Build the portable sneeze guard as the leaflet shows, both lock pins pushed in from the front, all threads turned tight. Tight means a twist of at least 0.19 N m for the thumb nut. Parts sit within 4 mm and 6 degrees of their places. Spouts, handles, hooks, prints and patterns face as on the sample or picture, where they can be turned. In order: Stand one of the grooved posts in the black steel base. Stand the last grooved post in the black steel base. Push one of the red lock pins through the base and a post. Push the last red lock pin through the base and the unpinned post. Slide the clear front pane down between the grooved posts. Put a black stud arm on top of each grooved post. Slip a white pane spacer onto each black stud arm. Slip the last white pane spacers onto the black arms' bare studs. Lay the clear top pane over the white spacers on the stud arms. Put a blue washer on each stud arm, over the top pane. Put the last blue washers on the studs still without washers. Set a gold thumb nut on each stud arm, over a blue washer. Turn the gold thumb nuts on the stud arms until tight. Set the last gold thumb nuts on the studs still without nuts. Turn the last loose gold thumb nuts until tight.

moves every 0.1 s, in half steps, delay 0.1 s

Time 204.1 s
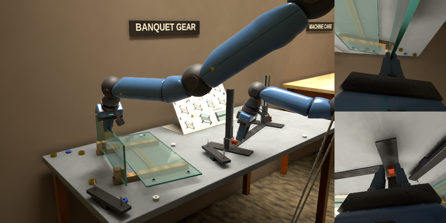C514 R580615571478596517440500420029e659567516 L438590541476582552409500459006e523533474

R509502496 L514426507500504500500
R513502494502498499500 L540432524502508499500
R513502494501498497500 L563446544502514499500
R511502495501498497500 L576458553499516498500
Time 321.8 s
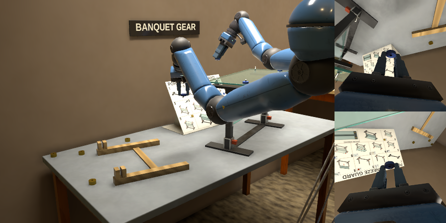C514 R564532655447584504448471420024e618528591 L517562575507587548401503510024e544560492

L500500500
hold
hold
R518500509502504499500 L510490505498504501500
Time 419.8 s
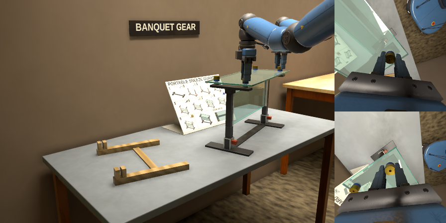C514 R653548665500600500550500413027e668497586 L582548569499600500504500400026e603503492

R500500500500602500500 L500500500500590500500
R500500500500602502500 L500500500498590500500
R500500498500602502500 L500500500498590500500
R500500500500602500500 L500500500498590500500
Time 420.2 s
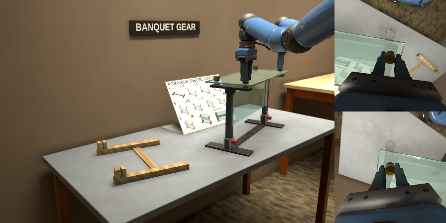C514 R654548665500600500465500406027e668497586 L582548569500600500433500426026e603503492

R498500500500602500500 L502500500498590500500
R498500500500602500500 L500500500500590500500
R500500500500602500500 L500500500500590500500
R500500500500602500500 L500500500500590502500
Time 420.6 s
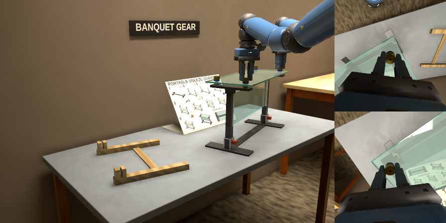C514 R653548665500600499409500458027e668496587 L582548569500600500401500486026e603503492

R500500500502602500500 L500500500500590502500
R500500500502602500500 L500500500498590500500
R500500500500602500500 L500500500498590500500
R500500500500602500500 L500500500500590502500
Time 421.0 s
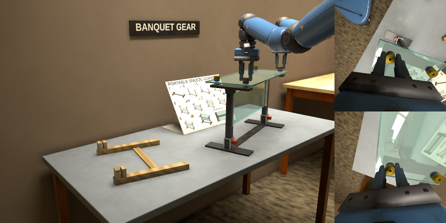C514 R653549665500600500406500534027e668497586 L582548569500600500414500552026e603503492

R500502500500602500500 L500500500500590502500
R500500500500602500500 L500500500500588500500
R500500500500602500500 L500500500500588500500
R500500500500602500500 L500500500500590500500
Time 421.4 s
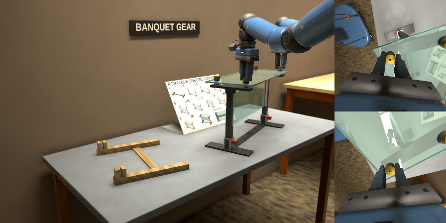C514 R653549665500600500448500586027e668497587 L582548569500600500459500591026e603503492

R500502500500602500500 L500500500500590500500
R500502500500602500500 L500500500500590502500
R500502500500602500500 L500500500500590500500
R500500500500602500500 L500500500500590500500
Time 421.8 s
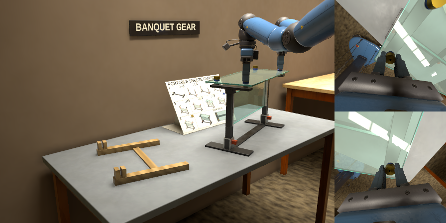C514 R653549665500600500523501597027e668497587 L582548569500600500525500597026e603503492

R500502500500596500510 L500500500500586500510
R500502500500572500509 L500500500500564500500
R500500498500544500500 L500500500500538500500
R500500500500520498500 L500500500500518500500
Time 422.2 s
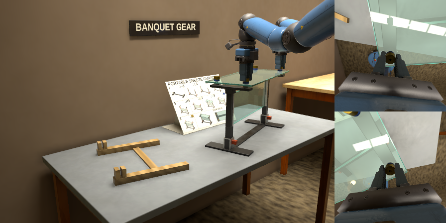C514 R653549665499600500585501553027e668497586 L582548569500600500581500558026e603503492

hold
hold
hold
hold
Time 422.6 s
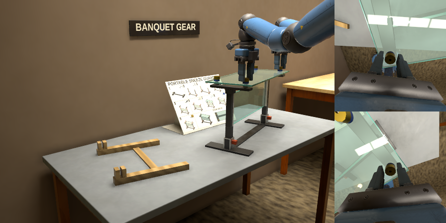C514 R653549665500600499589500545036e668496587 L582549569500600500586500551036e603503492

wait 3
L502500500
R500500498
hold
hold
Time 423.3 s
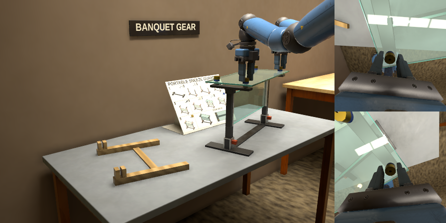C514 R653549665500600499589500545036e668497587 L583549569500600500586500552036e603503492

hold
R500498500500456500500 L500498500500460500500
R500498500500412500500 L500498500500422500500
R500500500500398500500 L500500500500410500500
R500500500500396500500 L500500498500408500500
